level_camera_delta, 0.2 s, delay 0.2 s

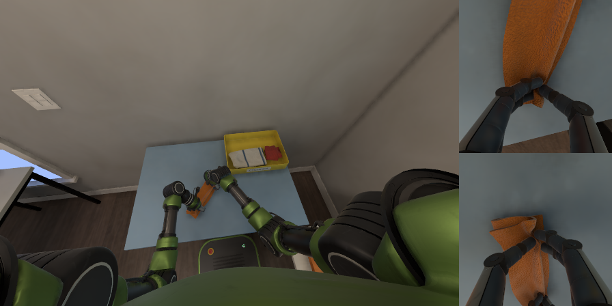R -100 902 363, 0 100 0, 87 0 -50, 1, tips 0 -8 144, 12 6 147, -12 14 144. L -186 903 225, 0 100 0, 94 0 -34, 0, tips 0 14 143, 12 3 146, -12 -6 144. Base. Head -8 56. Camera 1712, 0 83 56, 100 0 0

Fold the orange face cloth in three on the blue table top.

R506499497500500500538t500478502i500523500m500514502 L505499497500500500537t500516502i500472501m500478503 B500500500
